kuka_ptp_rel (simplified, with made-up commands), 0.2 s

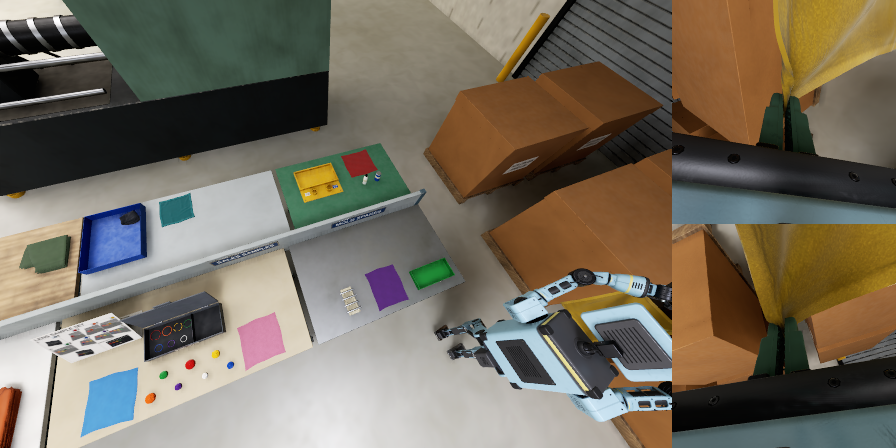R joints 121 23 -70 66 -110 94 -131, 632 -186 569, 62 1 -79, 14 98 11, 4. L joints 127 8 -80 56 -104 90 -58, 630 64 567, 61 -1 -79, -76 26 -59, 5. Torso joints 502. Base. Camera -1180 623 1829, 23 38 -90, 91 -41 6

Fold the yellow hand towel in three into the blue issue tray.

R: PTP_REL {A1 -0.05, A2 -0.10, A3 -0.03, A4 -0.33, A5 -0.02, A6 -0.13, A7 -0.20}
R: GRIP(6.1)
L: PTP_REL {A1 -0.06, A2 -0.22, A3 -0.04, A4 -0.46, A5 -0.02, A6 -0.11, A7 -0.24}
L: GRIP(6.2)
SET_base({forward 33.7, left 1.1, turn_left 3.51})
